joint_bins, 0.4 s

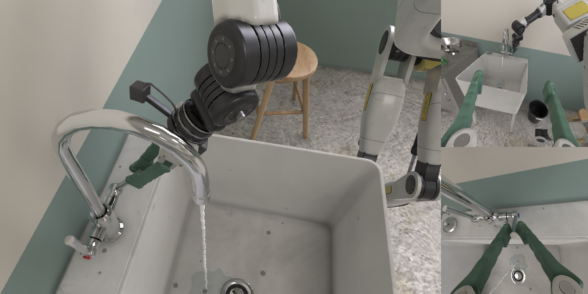R joints -17 128 15 105 -63 -21 37, 526 -694 414, 19 -60 -78, -98 -14 -13, 12. L joints 71 46 -8 141 -64 17 -89, 416 94 665, 11 -96 -25, -99 -11 -2, 124. Torso joints 422. Camera 821 -495 940, -59 -9 -80, -19 98 2

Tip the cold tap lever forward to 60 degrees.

114 138 130 131 127 121 137 0 128 128 128 128 128 128 128 255 128
